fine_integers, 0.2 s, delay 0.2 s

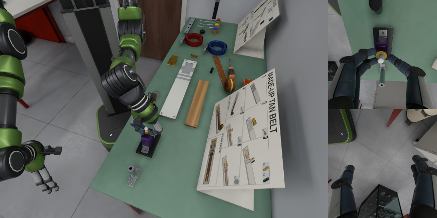R 635 -246 906, 0 0 -100, 100 0 0, 126, tips 0 -75 146, 12 74 147, -12 74 147. L 639 111 974, -3 -3 -100, 69 72 -5, 22, tips 0 21 144, 12 -22 147, -12 -15 146. Base. Camera 957 71 1507, -58 20 -79, 33 94 -1
63510,-24605,90563,-22195,-22196,22,12610,0,-7485,14559,1152,7362,14675,-1152,7362,14675,63933,11109,97417,-11693,-28988,669,2227,0,2074,14384,1151,-2191,14712,-1152,-1534,14629,0,0,0

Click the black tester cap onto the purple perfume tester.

63512,-24566,90583,-22192,-22192,18,12610,0,-7483,14560,1152,7360,14675,-1152,7360,14675,62786,11806,102011,-11683,-28977,685,5467,0,3627,14490,1152,-3530,14640,-1151,-3617,14655,11,14,-3
